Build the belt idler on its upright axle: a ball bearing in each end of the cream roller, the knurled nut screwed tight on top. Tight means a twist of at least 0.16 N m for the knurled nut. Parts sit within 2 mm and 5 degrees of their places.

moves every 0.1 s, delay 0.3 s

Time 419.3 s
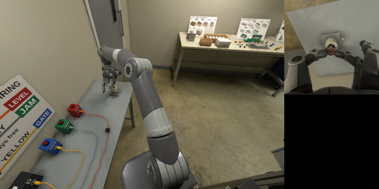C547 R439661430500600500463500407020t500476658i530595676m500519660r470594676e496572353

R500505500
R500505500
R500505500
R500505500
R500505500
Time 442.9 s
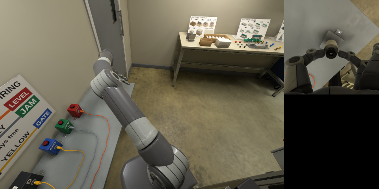C547 R439667431500600500589500545037t500468658i530624657m500529661r470625657e465578338

R500500501500447500500
R500499500500446500500
R499499500500446500500
R499500500500447500500
R499500500500448500500
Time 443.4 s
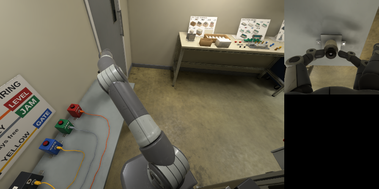C547 R439667431500600500507500600037t500468658i530624657m500529661r470625657e471575341

R500500499500449500500e507499504
R500500499500449500500
R500500499499450500500
R501499499500449500500
R500500499500449500500
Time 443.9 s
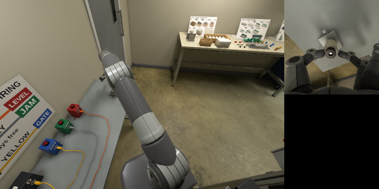C547 R439667431500600500418500558037t500468658i530624657m500529661r470625657e477573343

R500499499500449500500
R500500500500449500500
R501500500500449500500
R501500499500450500500t500504500m500496499
R500500500500455500500t500505500m500494499
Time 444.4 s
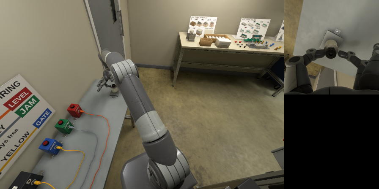C547 R439667431500600500407500463037t500468658i530624657m500529661r470625657e483572346

R501500500500463500500t500505500
R501501500500478500500m500495500
Rt500498500m500500501
Rt500500499i500499501m500496499r500498502
Rt500503498i500494505m500493497r500493506
